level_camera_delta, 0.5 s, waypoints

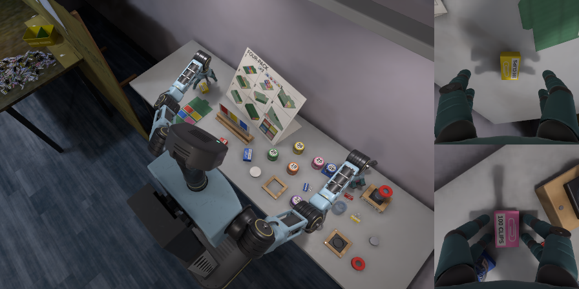R 526 1209 468, 25 97 5, 23 -1 -97, 52, tips 19 -35 131, 19 34 131, -19 34 131, -19 -34 131. L -166 1162 1058, -9 97 24, -93 0 -37, 112, tips 19 66 131, 19 -66 131, -19 -66 131, -19 66 131. Base. Camera 1233, -7 87 48, 100 8 0

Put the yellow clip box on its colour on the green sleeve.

R500503500500500500490t500504500i500495500m500495500r500505500 L500500500t500500500i500500500m500500500r500500500 B500500500
